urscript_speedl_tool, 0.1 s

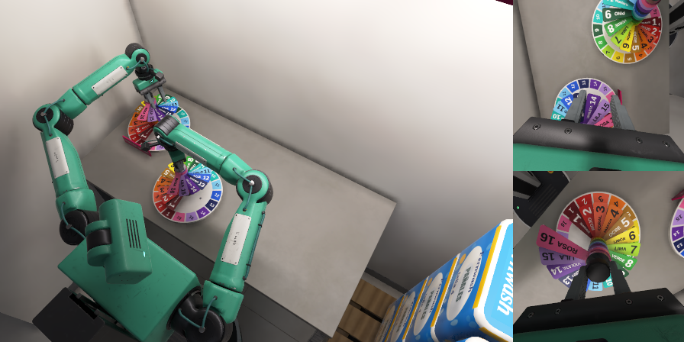R -301 1149 766, 0 100 0, -44 0 90, 36. L -399 1080 1015, 17 97 -19, -75 0 -66, 41. Base. Camera 1371, 0 84 54, 100 1 0

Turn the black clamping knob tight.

speedl(in_tool([0.001, 0.004, 0.001, 0.00, 0.00, 2.18]), a=5) # right
rq_move(185) # right
speedl(in_tool([0.000, 0.000, 0.000, 0.00, 0.00, 0.00]), a=5) # left
rq_move(159) # left
set_base([0.000, 0.000, 0.00])
